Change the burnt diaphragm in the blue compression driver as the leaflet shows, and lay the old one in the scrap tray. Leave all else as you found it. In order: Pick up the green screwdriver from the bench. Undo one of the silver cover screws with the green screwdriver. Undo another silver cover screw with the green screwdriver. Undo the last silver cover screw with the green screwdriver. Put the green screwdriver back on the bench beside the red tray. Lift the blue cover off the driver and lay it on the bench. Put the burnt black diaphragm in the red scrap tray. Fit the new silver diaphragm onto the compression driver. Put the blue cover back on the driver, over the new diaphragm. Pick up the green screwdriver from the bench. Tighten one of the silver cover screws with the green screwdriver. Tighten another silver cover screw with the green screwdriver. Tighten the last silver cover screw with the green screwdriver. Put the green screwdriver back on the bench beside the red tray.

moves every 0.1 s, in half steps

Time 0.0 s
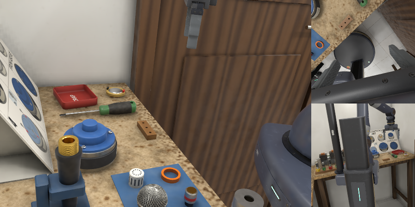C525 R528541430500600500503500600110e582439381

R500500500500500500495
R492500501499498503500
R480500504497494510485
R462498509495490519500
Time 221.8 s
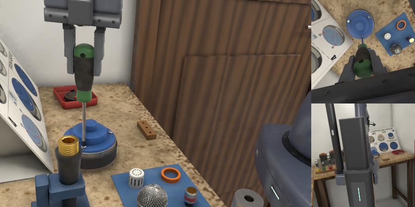C525 R478545371500600500600500493032e553447371

R494502500499614503500
R494500502499606503500
R497494503498568501500
R500488500498518501500
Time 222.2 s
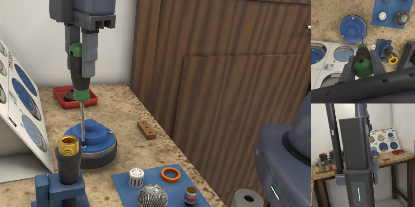C525 R477545372500600500571500430032e552448371

R504488499500456500500
R507494497500410500500
R508498499500392500500
R509498501500390500500
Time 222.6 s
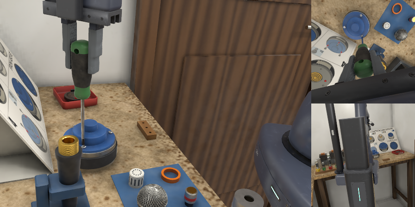C525 R478544371500600500597500476032e553447371

R510498503500386500500
R510498503500388500500
R509498505500388500500
R507500506500386500500
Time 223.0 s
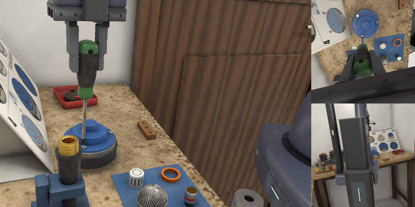C525 R479544371499600500581501559032e555446371

R506500509500388500500
R506498509500390500500
R503498507500388500500
R501498508502388499500
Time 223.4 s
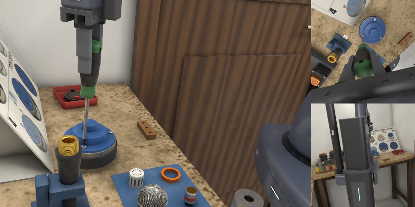C525 R480544373499600499509501600032e555446372

R499498509502388499500
R497498510500386500500
R497498508500386500500
R496500506500388500500
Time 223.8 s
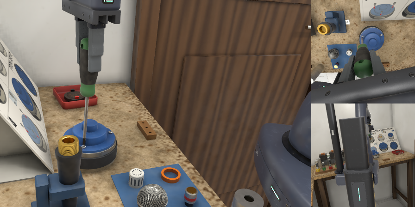C525 R479544375500600500431500572032e555446373

R495500504500386500500
R494498502500386500500
R494498500500388500500
R493498499500388500500
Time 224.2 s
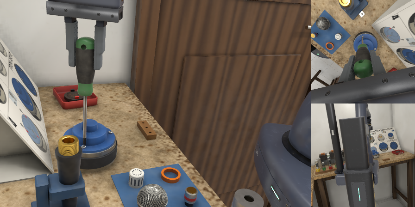C525 R478544375500600500400500495032e553447373

R495498498500388500500
R497500497500394500500
R497506497501436502500
R499512498
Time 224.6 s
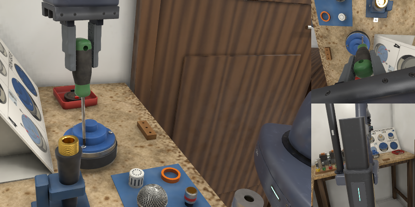C525 R476544374499600500428500431032e552448372

R503508501500496500500
hold
hold
hold
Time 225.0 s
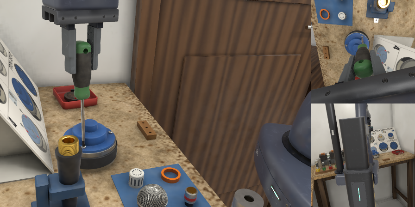C525 R476545374499600500429499430032e552448372

R505502502500548500500
R508502503500596500500
R509502505498614501500
R510502503497614499500
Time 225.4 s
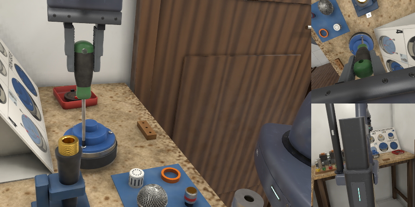C525 R477545375499600500402499478032e553447373

R509502501499614498500
R510502498499612498500
R509502496498612501500
R511502496498614501500
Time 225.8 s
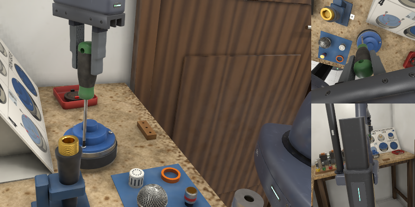C525 R479545375499600501420499559032e554447372

R508502493497616499500
R506502493497614499500
R505502491497616499500
R503502492498616501500
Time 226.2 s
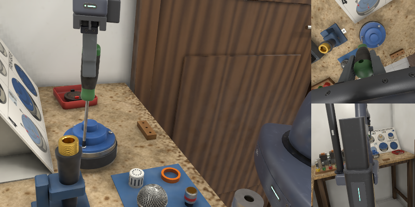C525 R480545373499600501493499600032e554446372

R501502491498614501500
R499502492496612501500
R497502493496612501500
R495502493496614501500
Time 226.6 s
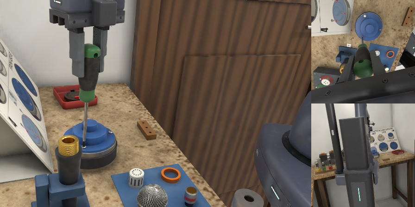C525 R480545372500600501571500570032e554447371

R495502493498612501500
R494502496498614501500
R493502499496616501500
R494502500497616503500
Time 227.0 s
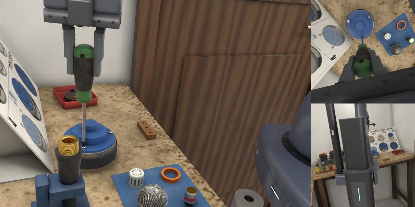C525 R478545371500600501600500493032e553447371

R494502500499614503500
R494502502498606501500
R496494501498566501500
R500488500498518501500
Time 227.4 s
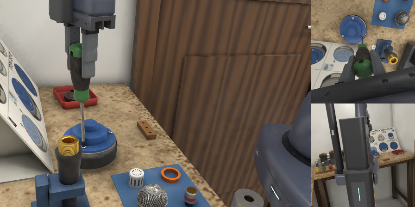C525 R477545371500600500572500430032e552448371

R504488499498458501500
R508494499500410500500
R508498499500390500500
R509498501500388500500
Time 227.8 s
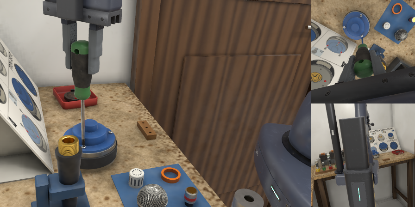C525 R478544371500600500597500477032e553447371

R510498503500386500500
R510498503500388500500
R508498503500388500500
R507498506500386500500
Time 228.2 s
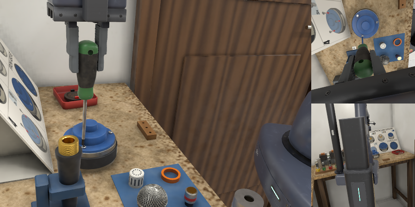C525 R479544371499600500581501558032e554446371

R506500509500386500500
R506500509500386500500
R504498509500390500500
R502498510502388499500
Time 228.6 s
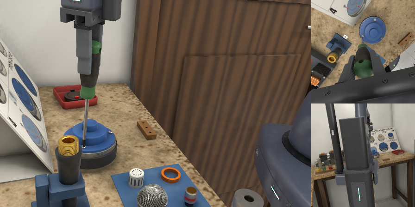C525 R480544373500600499508501600032e555446372

R499498509502390499500
R499498507500388500500
R496498506500388500500
R494500507500386500500
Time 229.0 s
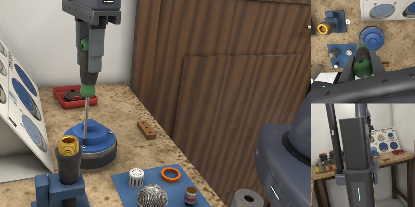C525 R479544375500600500430500572032e554446372

R495500504500388500500
R494498502500386500500
R494498500500388500500
R493498499500390500500
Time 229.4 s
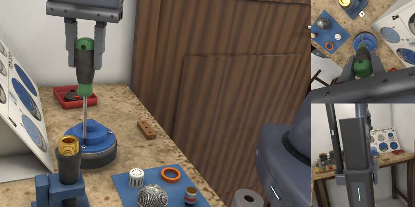C525 R478544375500600500400500494032e553447373

R495498498500388500500
R497500497500394500500
R497506499500434500500
R500512500500476500500
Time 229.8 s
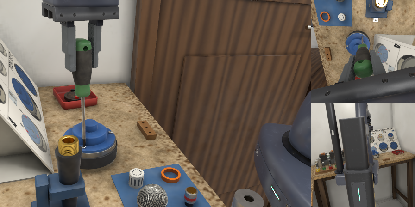C525 R476545374500600500427500431032e552448372

hold
R503502501
hold
hold
R505502502500548500500
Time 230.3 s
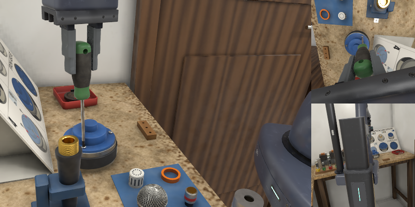C525 R476545374500600500429500430032e551448372

R508502503500596500500
R508502503500612500500
R510502503498612501500
R511502500498616501500
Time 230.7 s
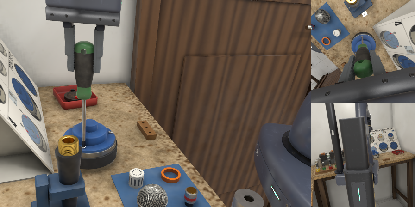C525 R478545375499600500400499500032e553447373

R510502498498614501500
R509502496497614499500
R509502496497612499500
R508502493497616499500
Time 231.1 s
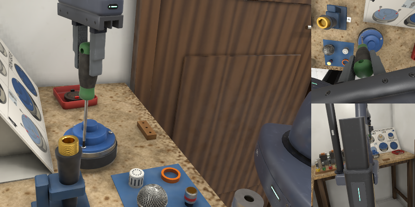C525 R479545375499600501434499575032e554447372

R506502493497616499500
R505502491497616499500
R501498502500482500500
hold
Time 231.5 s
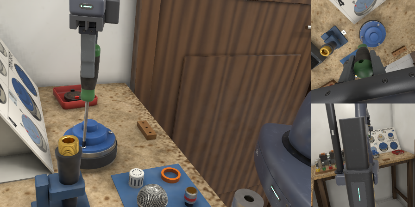C525 R480545374499600501477499597032e554446372

hold
hold
R502498499500498500500
hold
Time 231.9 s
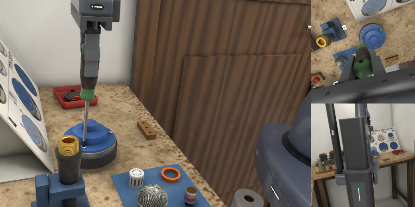C525 R480545374499600501464499593032e554447372

R503488501
R501478502498492501500
R491472506497464499500
R480480510499436498500
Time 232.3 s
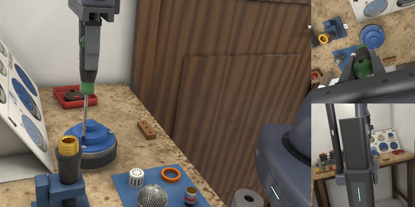C525 R479542374499600500453500588032e555446372

R467484515499424498500
R461486522500422500500
R461488533500418500500
R467492541500420500500
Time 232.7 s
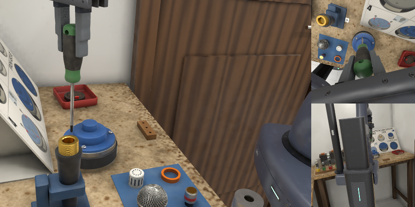C525 R471539379500600500411500546032e549449374

R476494548500420500500
R487496548501422502500
R499498541500420500500
R506500532500420500500
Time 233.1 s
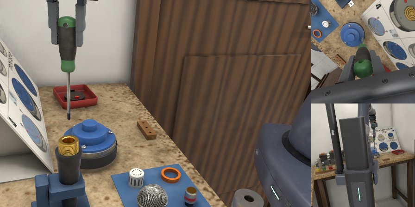C525 R467538389500600500401500487032e546451378

R507500517500420500500
R504500505500426500500
R501500502500454500500
hold
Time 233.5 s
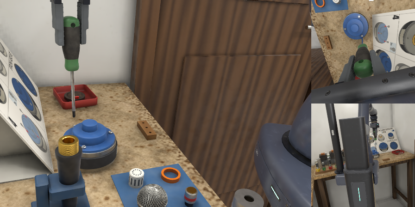C525 R468539391500600500419500441032e546451379

R502498499
hold
hold
hold
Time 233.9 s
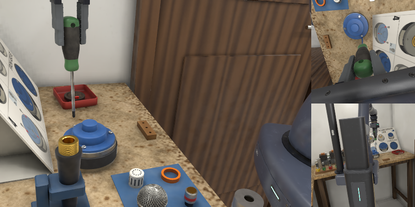C525 R468539391500600500420500441032e546451379

R504510500
R507520501
R504522500
R503518501
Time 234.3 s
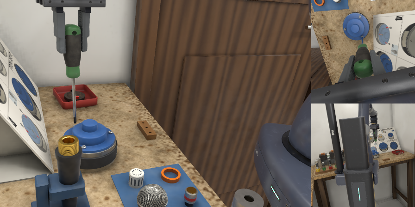C525 R468543391500600500420500441032e545452379

R502516499
R503510501
R502506499
hold
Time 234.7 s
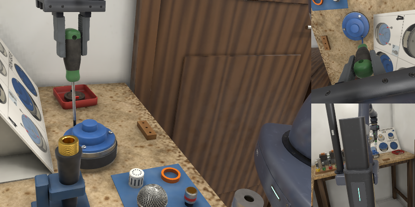C525 R468544391500600501419500441032e545452379

hold
R505504502498546501500
R508502503498594501500
R510502503498612501500
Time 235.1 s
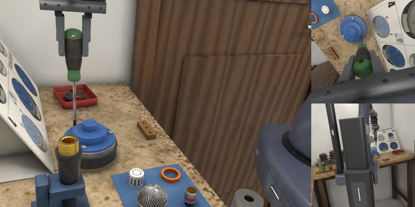C525 R469544392499600501402499482032e545452379

R511502500500612500500
R511502500498612501500
R510502498497612499500
R509504496497614499500
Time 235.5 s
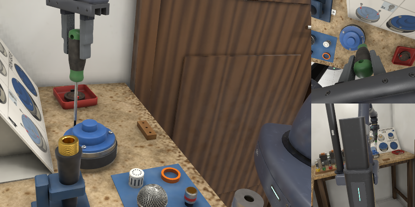C525 R470545392499600501422499563032e547451379

R510502492497612499500
R508500493497612499500
R507500491497612499500
R504500490497614499500
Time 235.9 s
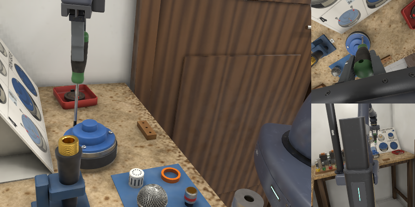C525 R472545390499600501496499600032e548450378

R503500490497612499500
R501500491496612500500
R499500492496614501500
R497500493496612501500
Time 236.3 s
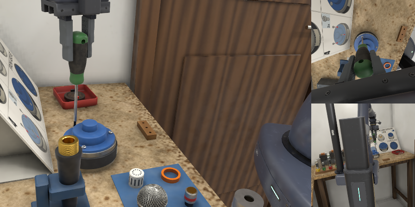C525 R471545389499600502573499569032e547450378

R495500493496612501500
R496500495496614501500
R494500496496612501500
R493500499496612501500
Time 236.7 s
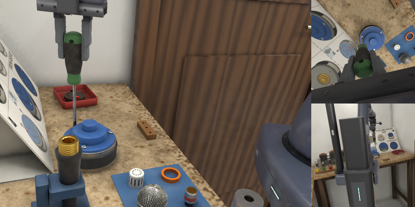C525 R470545388500600501599500490032e546451377

R493500499496612501500
R494500500498612501500
R494500502498604501500
R499492503497564503500
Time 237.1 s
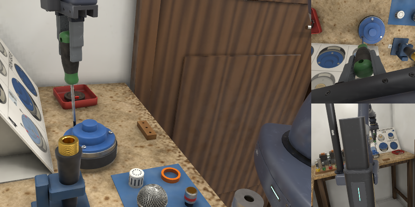C525 R468545389500600501563501423032e544452378

R502486499496516501500
R503488497498456501500
R506494498500410500500
R510496498500392500500
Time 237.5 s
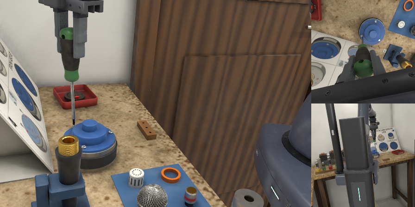C525 R469543388500600500589500455032e546451378

R511498500500390500500
R511498500500386500500
R510498503500386500500
R508498503500388500500
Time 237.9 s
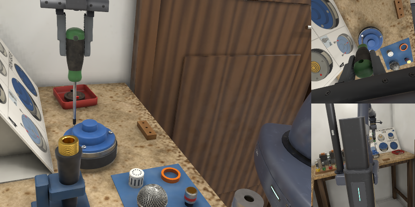C525 R471543388499600500592500538032e547450378

R509500505499390498500
R507500508499388498500
R506498509500386500500
R503498507500388500500
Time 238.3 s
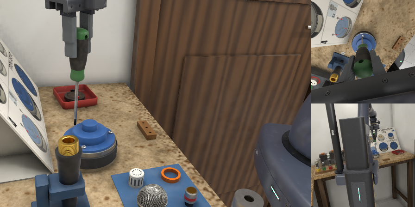C525 R472543389500600500532500595032e548450378

R503498507500388500500
R501498508500390500500
R499498509500386500500
R497498508500386500500
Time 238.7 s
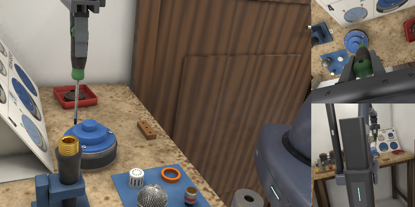C525 R471543391500600500449500586032e548450379

R496498506500388500500
R495498504500388500500
R495500504500390500500
R494498502500388500500
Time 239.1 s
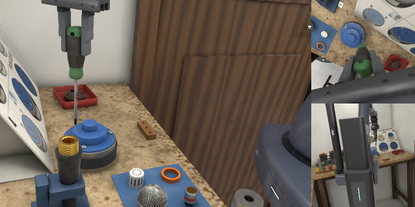C525 R470543392500600500402500518032e546451379

R494498500500386500500
R495498498500390500500
R495500498500394500500
R497506499500434500500
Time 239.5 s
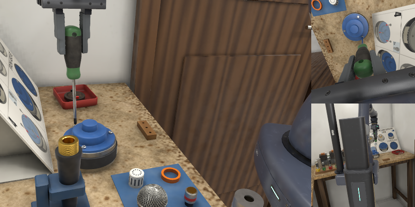C525 R468543392500600500417500443032e545452379

R500512500500478500500
R502508499
R504502499500500500500
hold
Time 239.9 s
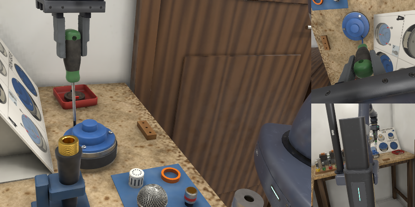C525 R468545391500600501420500440032e545452379

hold
R505502502498548501500
R507502506498596501500
R508502503498610501500
